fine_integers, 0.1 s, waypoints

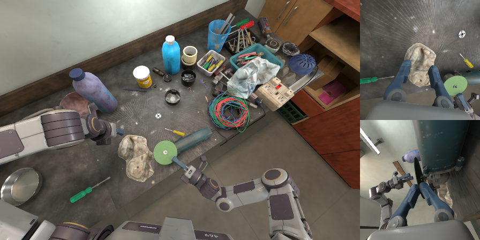R 268 33 77, 53 85 4, 2 4 -100, 0. L 333 276 173, 18 5 -98, 26 -97 0, 36. Base. Camera 216 6 690, 36 4 -93, 11 -99 0
26798,3271,7690,-14845,4254,-4459,12,33260,27572,17315,-30738,-4085,-2913,3596,0,0,0

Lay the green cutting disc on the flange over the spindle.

26806,3279,7371,-14856,4269,-4455,27,33263,27570,17316,-30827,-3962,-2853,3596,21,-40,4
